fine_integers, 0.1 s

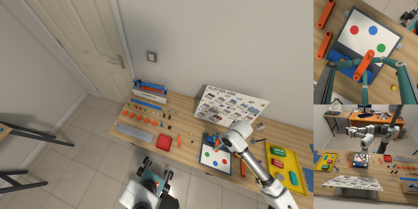R 541 -291 885, -5 -9 -99, -16 98 -8, 32, tips 0 -20 201, 21 10 199, -21 9 199. Base. Camera 239 23 1679, 44 24 -87, 47 -88 -1
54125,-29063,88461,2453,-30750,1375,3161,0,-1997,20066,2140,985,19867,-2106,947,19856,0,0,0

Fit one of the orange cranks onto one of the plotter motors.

54135,-29109,87722,2450,-30752,1380,1662,0,-457,19594,2001,-64,19695,-2220,91,19735,7,-13,3
